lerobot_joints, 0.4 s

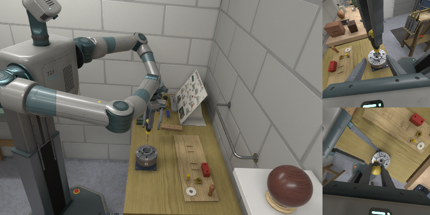R joints 82 -12 -92 84 -98 90 51, 473 225 252, 0 -1 -100, 71 -70 0, 31. L joints 75 77 -110 115 -45 28 -84, 467 277 198, 18 -77 -61, -98 -22 0, 75. Torso joints 916. Camera 843 -751 1043, -25 80 -54, 93 35 8
{"right_j1.pos": 81.6, "right_j2.pos": -12.4, "right_j3.pos": -91.5, "right_j4.pos": 84.1, "right_j5.pos": -98.2, "right_j6.pos": 89.7, "right_j7.pos": 51.4, "right_grip.pos": 24, "left_j1.pos": 74.7, "left_j2.pos": 76.7, "left_j3.pos": -110.3, "left_j4.pos": 114.6, "left_j5.pos": -45.4, "left_j6.pos": 28.4, "left_j7.pos": -83.6, "left_grip.pos": 58, "t1.pos": 916.4}

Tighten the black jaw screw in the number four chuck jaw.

{"right_j1.pos": 78.4, "right_j2.pos": -12.0, "right_j3.pos": -88.5, "right_j4.pos": 84.5, "right_j5.pos": -101.4, "right_j6.pos": 92.7, "right_j7.pos": 108.2, "right_grip.pos": 17, "left_j1.pos": 74.6, "left_j2.pos": 76.6, "left_j3.pos": -110.3, "left_j4.pos": 114.5, "left_j5.pos": -45.3, "left_j6.pos": 28.4, "left_j7.pos": -83.8, "left_grip.pos": 58, "t1.pos": 916.7}
